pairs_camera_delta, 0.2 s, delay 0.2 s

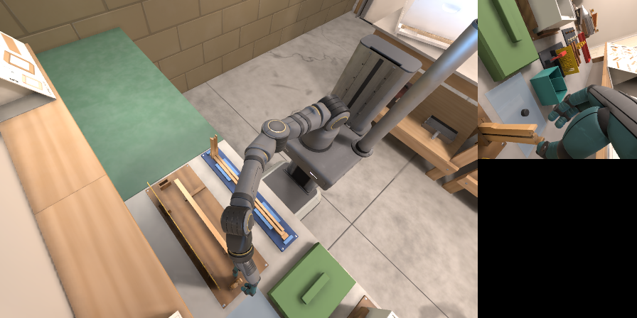R 5 339 622, -36 66 66, 65 68 -34, 28, tips 12 19 104, 20 59 105, 5 60 105. Base. Camera 892, 6 -50 -87

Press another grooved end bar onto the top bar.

position x=-2 y=+12 z=+14 rotation rx=-0.4 ry=+0.5 rz=+0.3 grip=+1 thumb thumb_x=+0 thumb_y=+0 thumb_z=+0 index index_x=+0 index_y=+0 index_z=+0 middle middle_x=+0 middle_y=+1 middle_z=+0 | base forward=+0 left=+0 turn_left=+0.0
